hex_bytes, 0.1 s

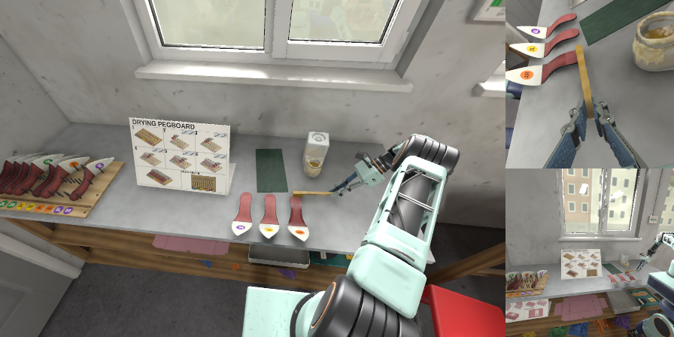R 347 723 498, -68 72 -13, 4 22 98, 13. Base. Head 6 49. Camera 762, 0 75 66, 100 0 0

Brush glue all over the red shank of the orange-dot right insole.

8287198317DE8067C3EF3800800800800800
